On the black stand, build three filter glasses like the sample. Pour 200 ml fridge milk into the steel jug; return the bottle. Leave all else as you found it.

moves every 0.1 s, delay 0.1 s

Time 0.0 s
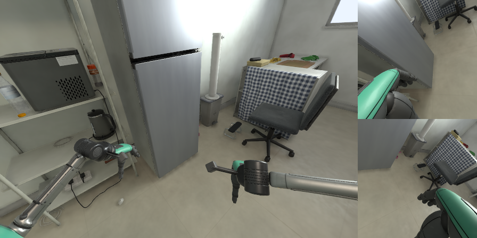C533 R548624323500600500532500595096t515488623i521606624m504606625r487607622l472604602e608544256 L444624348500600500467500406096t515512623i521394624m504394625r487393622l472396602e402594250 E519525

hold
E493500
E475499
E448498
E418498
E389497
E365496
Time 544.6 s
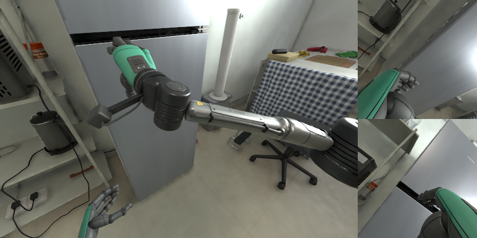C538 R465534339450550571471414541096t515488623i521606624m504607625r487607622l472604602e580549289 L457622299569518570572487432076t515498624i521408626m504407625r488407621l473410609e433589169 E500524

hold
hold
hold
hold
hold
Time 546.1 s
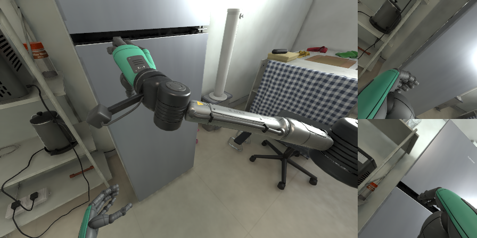C538 R465534339450550571471414541096t515488623i521606624m504607625r487607622l472604602e580549289 L457622299569518570572487432076t515498624i521408626m504407625r488407621l473410609e433589169 E500524

hold
hold
hold
hold
hold
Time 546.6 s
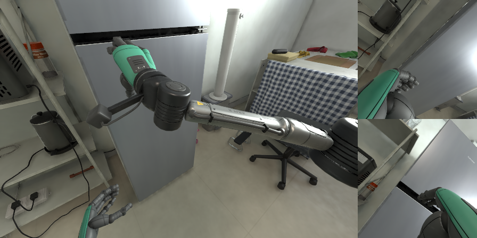C538 R465534339450550571471414541096t515488623i521606624m504607625r487607622l472604602e580549289 L457622299569518570572487432076t515498624i521408626m504407625r488407621l473410609e433589169 E500524

done
